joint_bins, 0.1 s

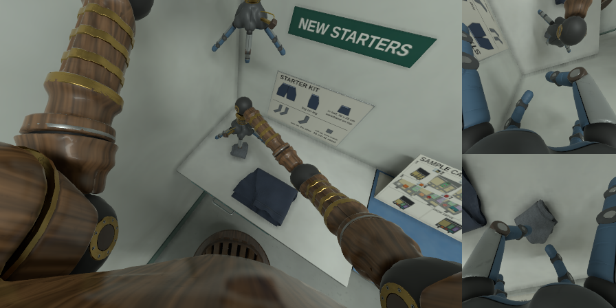R joints 1 41 -48 70 29 -99 42, 708 60 904, 0 0 -100, 100 5 0, 47, tips 0 -33 179, 146 0 158, 0 33 178, -146 0 157. L joints 12 112 -112 55 120 -86 41, 859 72 1339, 0 0 -100, -100 -7 0, 46, tips 0 32 179, 146 0 157, 0 -33 179, -146 0 158. Torso joints 505. Base. Head 10 58. Camera 108 13 1735, 52 9 -85, 18 -98 0

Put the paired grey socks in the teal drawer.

128 128 128 128 128 128 128 104 128 113 131 122 128 133 128 143 131 135 128 133 128 128 128 128 128 128 128 60 128 128 128 128 128 128 128 128 128 128 128 128 128 128 128 128 128 128
